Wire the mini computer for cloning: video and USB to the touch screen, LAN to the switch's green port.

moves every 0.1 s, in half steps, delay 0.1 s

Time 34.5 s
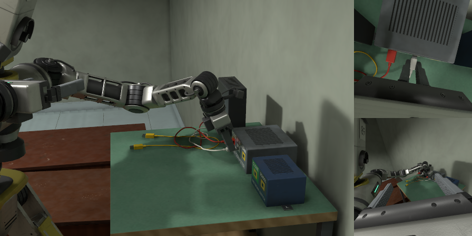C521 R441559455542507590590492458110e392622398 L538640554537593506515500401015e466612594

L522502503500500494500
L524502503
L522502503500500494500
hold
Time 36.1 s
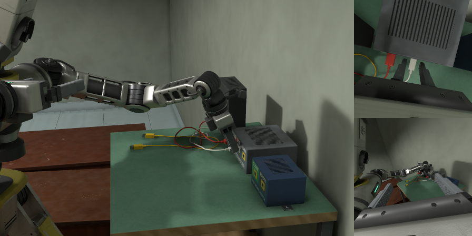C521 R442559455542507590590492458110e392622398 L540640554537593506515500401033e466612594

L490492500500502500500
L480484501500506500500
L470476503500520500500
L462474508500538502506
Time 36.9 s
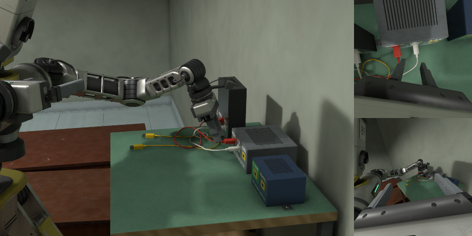C521 R442559455542507590590492458110e392622398 L530633557537593492477500403039e461611606

L465492525500560502500
L465494527500560502500
L463496528500560500500
L463496530500560500500e473498531
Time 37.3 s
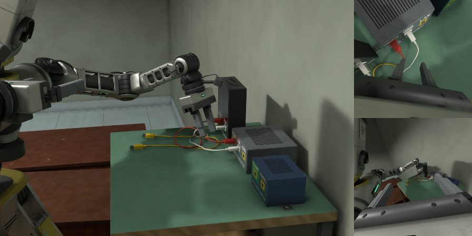C521 R442559455542507590590492458110e392622398 L521631563527593475432500426039e454609617

L463496530500560500500
L463498530500560502500
L463498532500560502500
L463498534500560500500
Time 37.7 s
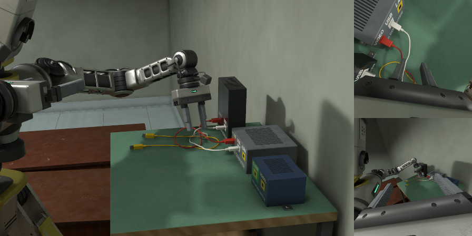C521 R442559455542507590590492458110e392622398 L513630569515593466409500459039e449608623

L463500534500560500500
L463502534500562500500
L463502535500562500500
L461502536500560500500e492482512
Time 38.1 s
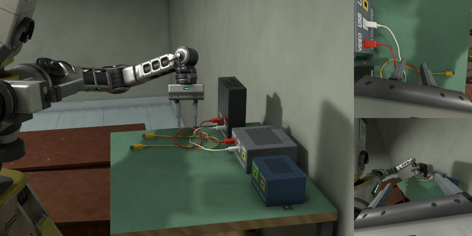C521 R442559455542507590590492458110e392622398 L504630577496593463400500510039e446606627

L461502536500560500500e491470516
L463502536500560500500e493470514
L465504537500560500500e492474512
L465506537500560500500e492478510
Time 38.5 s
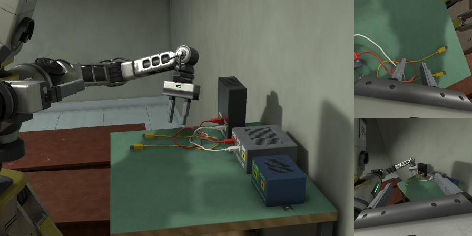C521 R442559455542507590590492458110e392622398 L497631584482593467412500548039e443600630

L463506538500560500500e490480510
L463508538502560500500e492484508
L465510537502560500500e490488508
L467512537500562500500e486486511
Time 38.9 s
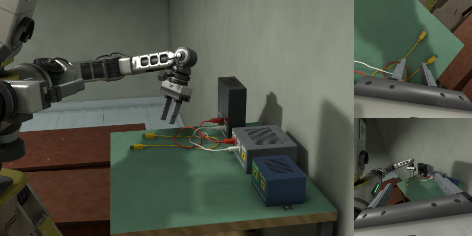C521 R442559455542507590590492458110e392622398 L488632594468593481448500585039e441596632

L467514537500562500500
L469516535500560500500
L471524529500554500500
L475528523500546500500
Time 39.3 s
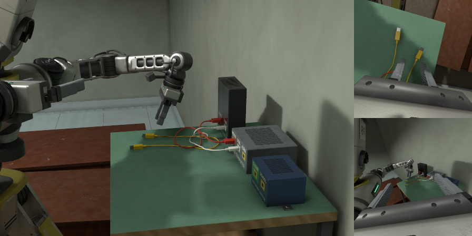C521 R442559455542507590590492458110e392622398 L481636601463593497491500600039e438594635

L483524515500530502500
L490518506500514500500
L496510500500504500500
L498502500
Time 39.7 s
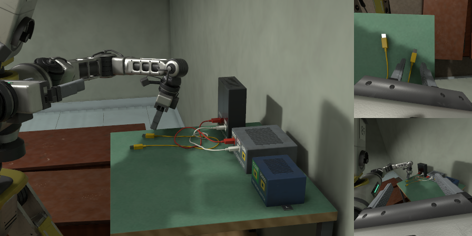C521 R442559455542507590590492458110e392622398 L478641604463593504510500599039e435594636

hold
L500500500
L500502500
L496512500
L490522502
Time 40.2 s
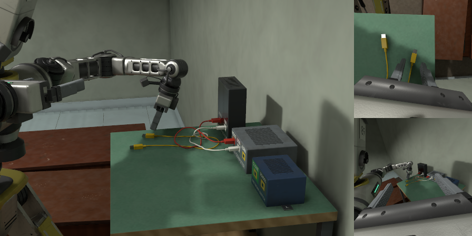C521 R442559455542507590590492458110e392622398 L477641604463593504510500599039e435594636

L486534505
L484538503
L488530500
L494518500500500500461
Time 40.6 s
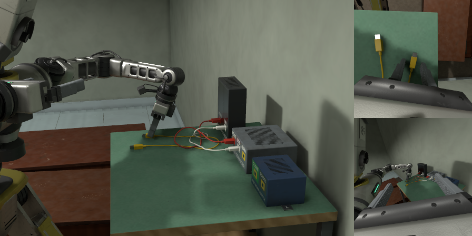C521 R442559455542507590590492458110e392622398 L474648605463593504510500599039e432594638

hold
hold
hold
L500498500
L500488498500496500500
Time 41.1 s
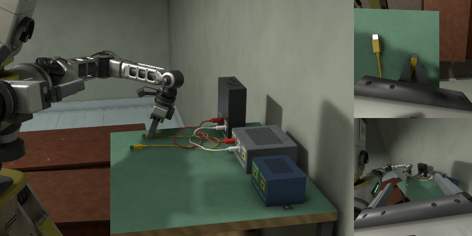C521 R442559455542507590590492458110e392622398 L474650605463593504510500599014e432594638

L502476494500490500500
L509466480500474500500
L519460463500458500500
L524466449500446500500
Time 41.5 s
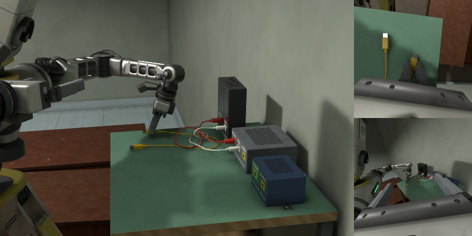C521 R442559455542507590590492458110e392622398 L475644602463593498496500600014e432594638

L530474441500442500500
L531480437500440500500
L533486437500440500500
L533490437500440500500
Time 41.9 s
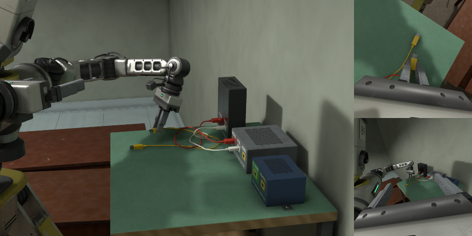C521 R442559455542507590590492458110e392622398 L482639588467593483453500588014e437596635

L535490437500440500500e518500489
L537490436500440500500
L537492436500440500500
L538494438500438498500
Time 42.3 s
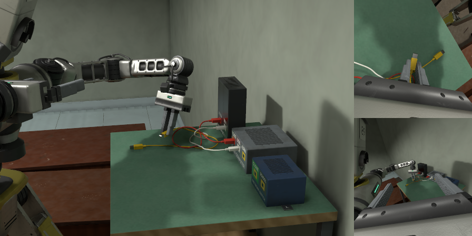C521 R442559455542507590590492458110e392622398 L490636574478593470419499559014e443597631

L538496438500438498500
L538496438498440500500
L538496440498440500500
L538498440500440500500
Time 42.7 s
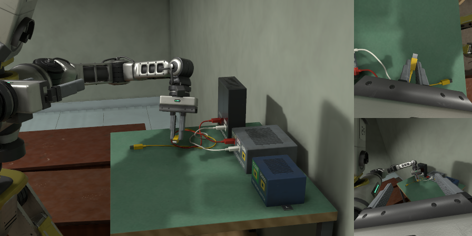C521 R442559455542507590590492458110e392622398 L497636562492593464402500522014e447598627

L538498440500440500500
L540498442500440500500
L540500442500438500500
L540500442500438500500
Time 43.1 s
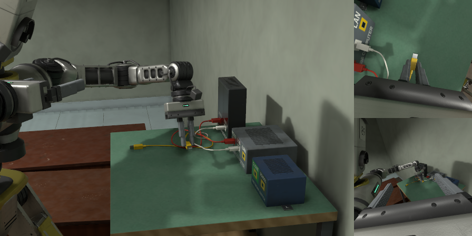C521 R442559455542507590590492458110e392622398 L507635548510593464404499471014e454600621

L538500444500440498500
L538500446500440498500
L538502446500438500500
L540502446500438500500
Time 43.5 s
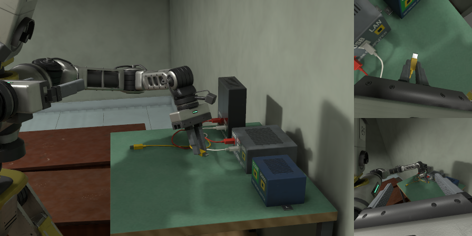C521 R442559455542507590590492458110e392622398 L515635535526593473428500431014e462602610

L540504446500440500500
L538504448500440500500
L538504448500440500500
L538506448498440498500
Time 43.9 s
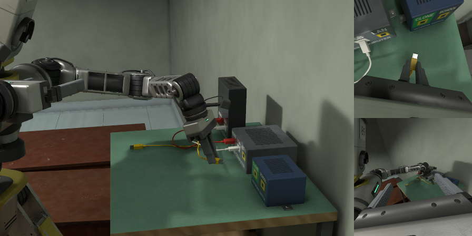C521 R442559455542507590590492458110e392622398 L524636524535593488466500406014e470602594

L538510450500440498500
L540512456500448500500
L539514464500460500500
L529512479500476498500
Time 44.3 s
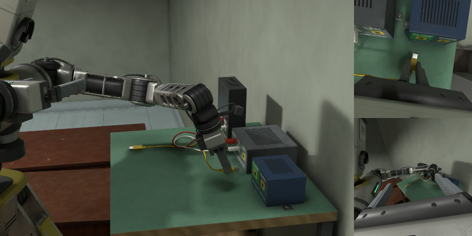C521 R442559455542507590590492458110e392621398 L533639513537593503507500400014e474600574

L518510489498490498500
L510506498498498500500
hold
hold
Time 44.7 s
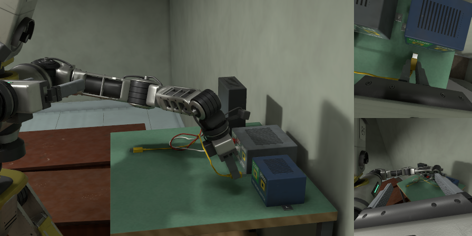C521 R442559455542507590590492458110e392622398 L536640512537593505514500401014e474599566

hold
L510500500
L520498501
L524498501
L524498501500500498500
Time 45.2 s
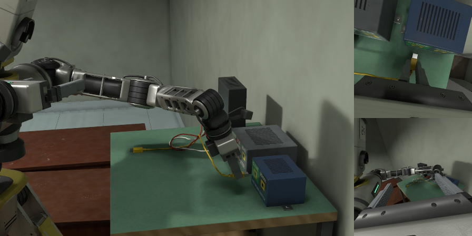C521 R442559455542507590590492458110e392622398 L538640512537593505514500401014e474599565

L520498503
L516500501
L514500501
L514498501
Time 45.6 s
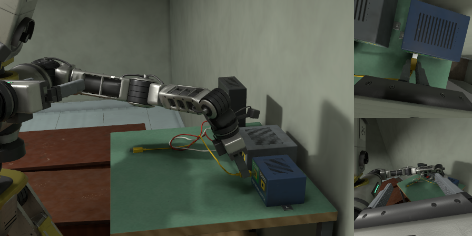C521 R442559455542507590590492458110e392622398 L543640512537593505514500401014e474597562

L516498501
L518498501500498496500
L522498503500500494500
L524500503500500492500
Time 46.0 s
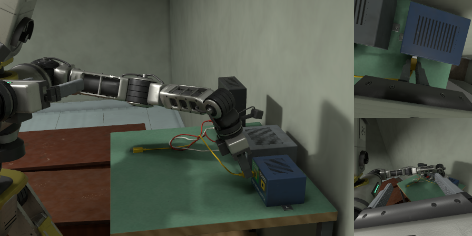C521 R441559455542507590590492458110e392622398 L545640512536593506515500401014e473596559

L524500503
hold
L512498502500500496500
L504498500500500498500
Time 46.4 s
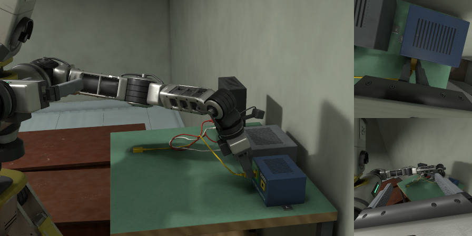C521 R441558455542507590590492458110e392622398 L546640512537593506514500401014e473596558

L500498500
L496498498
hold
L496496498
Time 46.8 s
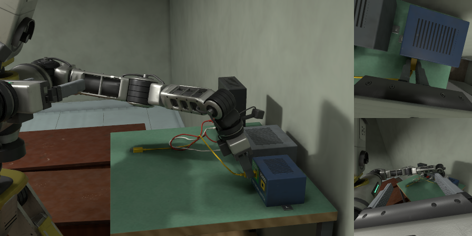C521 R442559455542507590590492458110e392622398 L546640512538593506514500401014e474596560

hold
hold
L498496498
L498496500500500502518
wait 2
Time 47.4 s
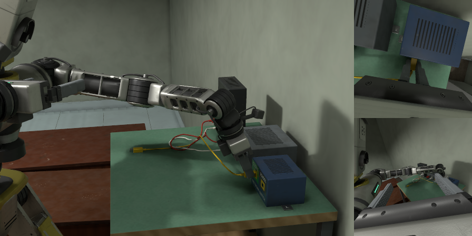C521 R442559455542507590590492458110e392622398 L546640513537593506514500401014e474596560

L500498500
hold
hold
L496498500
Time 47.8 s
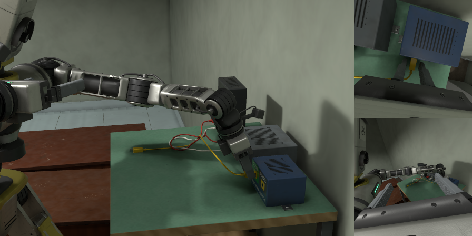C521 R441559455542507590590492458110e392622398 L546640512537593505514500401032e474596559

L488492500500502500500
L478484501500506500500
L466476507500520500500
L455472518500536500507
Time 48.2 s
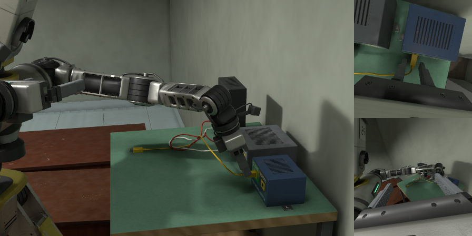C521 R442559455542507590590492458110e392622398 L542637512538593504510500400032e474596562

L451476526500550500500
L451484532500558502500
L453490536500560502500
L453492536500562502500
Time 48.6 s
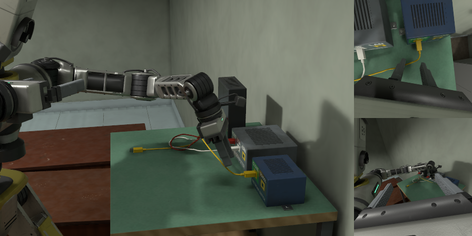C521 R442559455542507590590492458110e392622398 L532632519536593490472500404039e473598581

L451492538500562502500
L451494538500560500500
L454496540500560500500
L454496542500560502500
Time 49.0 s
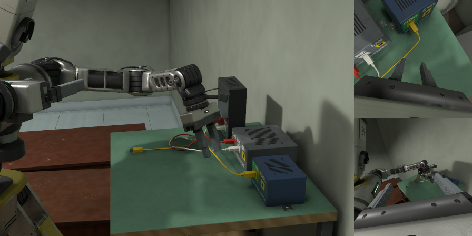C521 R442559455542507590590492458110e392622398 L521631527528593475432501427039e469599598

L454496542500560502500
L452498542500560502500
L452498542500560500500
L452500544500560500500
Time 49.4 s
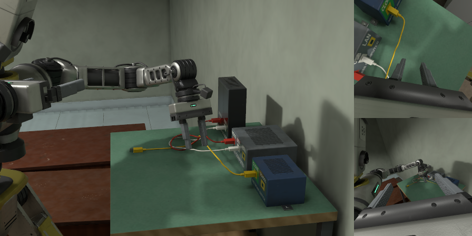C521 R442559455542507590590492458110e392622398 L510630536513593465406500465039e462600610

L452502546500560500500
L452502546500560502500
L452502546500562502500
L454502546500562500500
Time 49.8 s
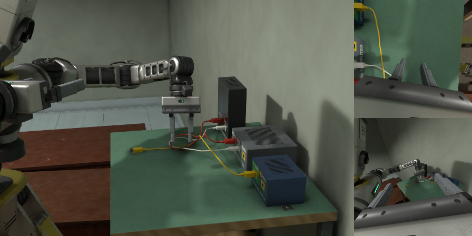C521 R442559455542507590590492458110e392622398 L500630546496593462400500510039e456600618

L454504548500560500500
L452504548500560500500
L452506548500560500500
L454508548502560500500
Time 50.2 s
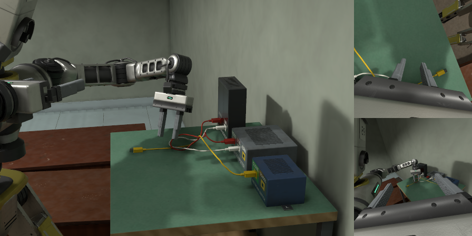C521 R442559455542507590590492458110e392622398 L489631557480593468416501554039e451599624

L454508550502560500500
L454510550500560500500
L454514548500560502500
L456518546500560502500
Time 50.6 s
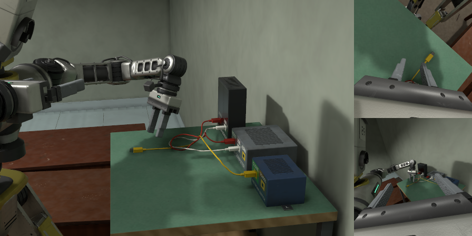C521 R442559455542507590590492458110e392622398 L479633568468593480448501585039e447598628

L459524538500554500500
L465530529500546500500
L477526517500530500500
L488518506502514500500
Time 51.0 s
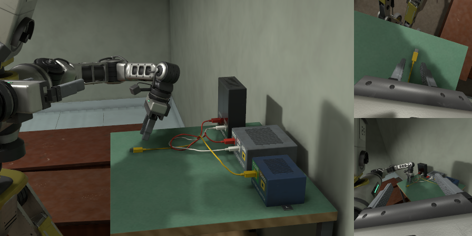C521 R442559455542507590590492458110e392622398 L470639576463593493484500599039e442598631

L496510500
L498504500
hold
hold
L496510500498498500500
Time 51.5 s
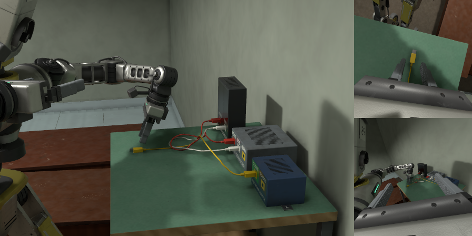C521 R442559455542507590590492458110e392622398 L469641576463593495487500599039e442599632

L492524498
L488534498500496500500
L486538499
L488530498
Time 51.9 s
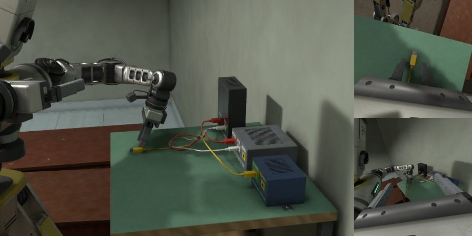C521 R442559455542507590590492458110e392622398 L468645576463593494485500599039e440600633

L492518500500500500461
L498508500
hold
hold
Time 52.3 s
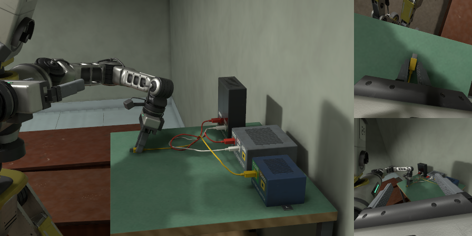C521 R442559455542507590590492458110e392622398 L466650576463593494485500599014e439600633

L500498500
L500490498500496500500
L502478496500488500500
L510468492500472500500
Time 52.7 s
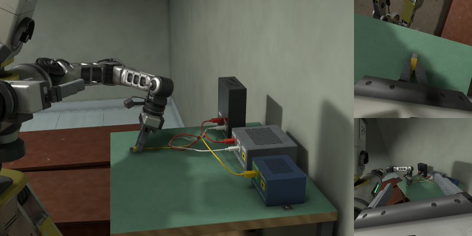C521 R442559455542507590590492458110e392622398 L466648575463593493482500598014e439600633

L517462485500458500500
L527466479500448500500
L535472473500442500500
L539478468500440500500
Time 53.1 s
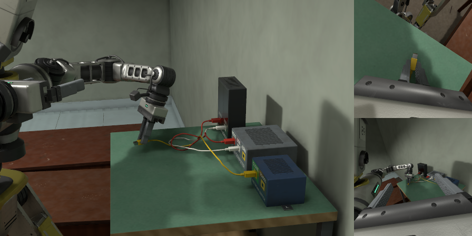C521 R442559455542507590590492458110e392622398 L471641572467593481451500587014e438598634

L541482468500440500500e508490498
L541486470500442500500e506494498
L543490470500442498500
L545494470500440498500
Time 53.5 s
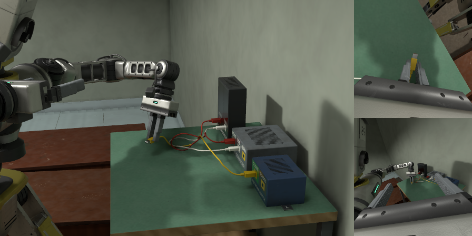C521 R442559455542507590590492458110e392621398 L479637565479593469417500557014e441597633

L545492470500440500500
L545492470500440500500
L545494472500440498500
L545496474500440498500
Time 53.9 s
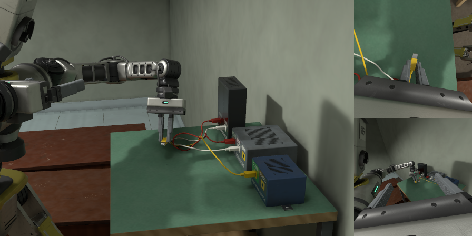C521 R442559455542507590590492458110e392622398 L490636558495593463401500514014e443598630

L545498472500442500500
L547498474500442500500
L547498474500440500500
L545500476500440500500
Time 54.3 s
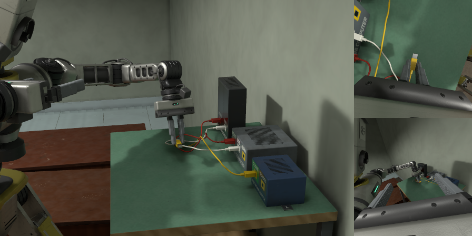C521 R442559455542507590590492458110e392622398 L500635552512593465405500469014e448600627

L545500476500440500500
L545500478500440500500
L543502478500440500500
L545502478500440498500
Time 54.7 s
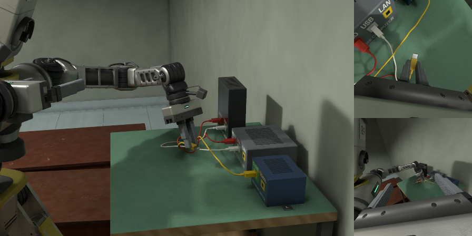C521 R442559455542507590590492458110e392622398 L510635547526593473428500430014e454602620

L545502480500440498500e534500457
L543506480500440500500e534498453
L543506482500440500500
L543506482500440500500
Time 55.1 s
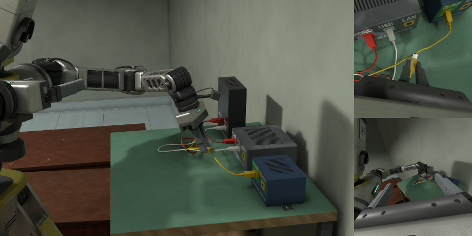C521 R442559455542507590590492458110e392621398 L520636543535593488466500406014e462602610

L541508482500442500500
L541510486500450498500
L540514488500460498500
L530514493500476500500
